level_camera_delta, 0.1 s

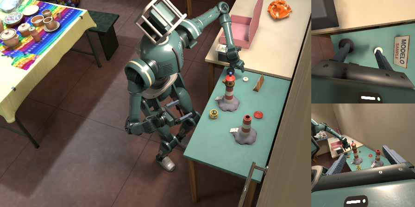R -25 1311 1030, 85 8 52, 53 -11 -84, 110. L 369 1631 1602, 28 93 26, 69 0 -73, 77. Base. Camera 1713, -10 77 63, 99 13 0

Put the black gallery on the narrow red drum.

R500500500 L470523528500499501500 B500500500
